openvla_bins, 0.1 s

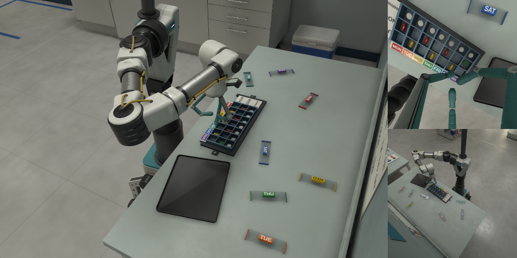R 84 -24 1230, 7 74 67, -47 62 -63, 9, tips 0 2 199, 14 8 148, -14 8 147. Base. Camera 1744, -7 -73 -68

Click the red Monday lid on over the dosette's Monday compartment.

130 135 127 128 128 128 13 128 128 128 128 128 128 128 128 128 128 128 128
